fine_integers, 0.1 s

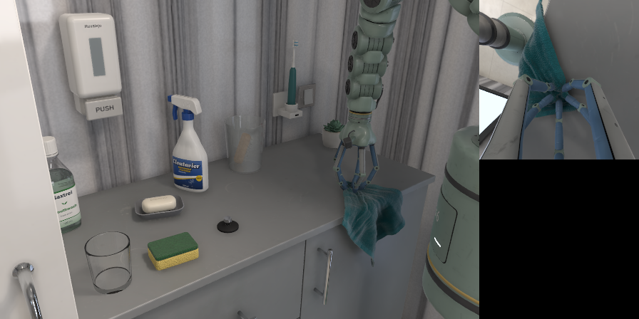R 302 -304 14, 0 1 -100, 33 -95 -1, 25, tips 0 -21 191, 16 -5 191, 10 14 191, -11 14 191, -17 -5 191. Camera 354 778 535, 23 -89 -39, -97 -25 0
30215,-30361,1393,-30915,-5195,-3,2548,0,-2113,19146,1590,-516,19079,1045,1438,19058,-1053,1450,19080,-1656,-538,19077

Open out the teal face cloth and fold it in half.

31091,-31791,1193,-30630,-6671,2,2655,0,-2093,19146,1623,-560,19102,1130,1456,19087,-1132,1458,19107,-1605,-554,19075
